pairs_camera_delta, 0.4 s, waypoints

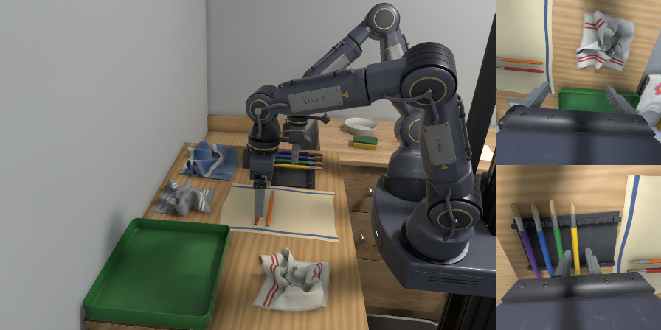R 154 -25 1472, -2 89 46, -10 45 -88, 27. L 32 73 1028, -2 89 45, -12 45 -88, 110. Base. Camera 706, 2 -89 -46

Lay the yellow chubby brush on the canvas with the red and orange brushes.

R: position x=+1 y=+25 z=+19 rotation rx=-0.3 ry=+1.4 rz=+0.7 | L: position x=+0 y=+0 z=+0 rotation rx=+0.0 ry=+0.0 rz=+0.1 | base forward=+0 left=+0 turn_left=+0.0
